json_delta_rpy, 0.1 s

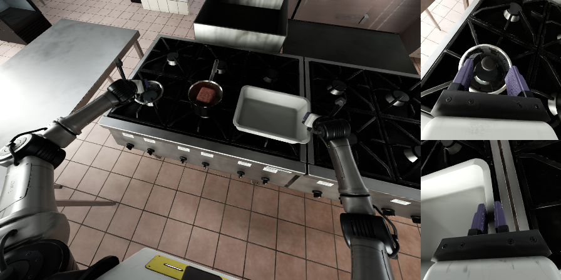R 706 -343 136, 77 5 -64, -3 -99 -11, 16. L 664 510 173, 80 25 -54, 30 -95 0, 64. Base. Camera 218 16 698, 40 11 -91, 26 -97 0

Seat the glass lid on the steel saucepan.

{"right": {"grip": 0.14}, "left": {"position": {"x": 9.8, "y": 2.8, "z": -6.6}, "rotation": {"roll": 0.0, "pitch": 0.0, "yaw": 0.2}}}
